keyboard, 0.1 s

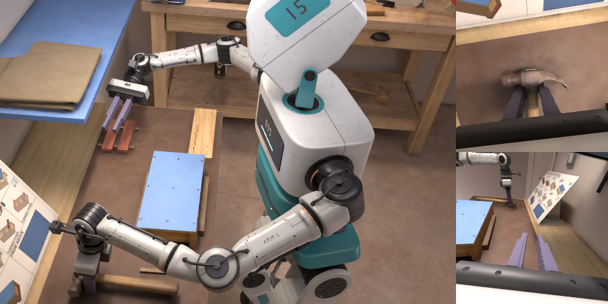R -306 997 1219, -27 35 -90, -96 0 29, 24. L -278 1108 731, -12 99 5, 6 -5 100, 31. Base. Camera 1974, 4 66 75, 100 -6 0

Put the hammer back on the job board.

L> f1 x30
